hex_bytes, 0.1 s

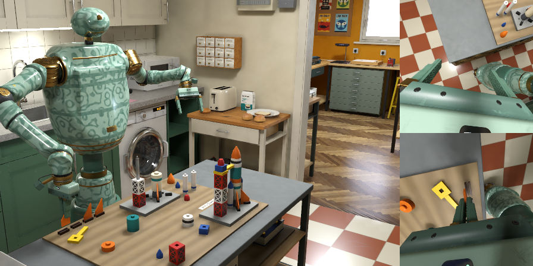R -469 679 1357, 0 100 0, -84 0 55, 4. L -46 488 2153, 21 87 -45, -91 0 -41, 110. Base. Camera 759, 0 27 96, 100 0 0

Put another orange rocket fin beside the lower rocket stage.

77B7327B37F57F46FEFFF800800800800800800000800800800
